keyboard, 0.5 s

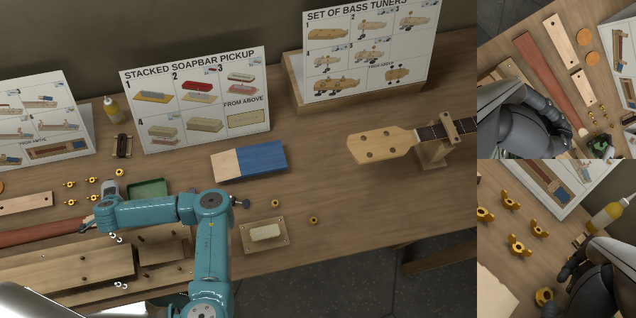R -380 1252 351, 0 100 0, -25 0 97, 17, tips 17 24 107, 17 69 108, 6 43 75. L -830 975 200, 89 12 44, 11 -99 5, 0, tips 15 -39 124, 24 -54 125, 7 -54 125. Base. Camera 1273, 0 93 36, 100 0 0

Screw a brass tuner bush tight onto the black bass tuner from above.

R> f19 s1 L> thumb 1 0 1
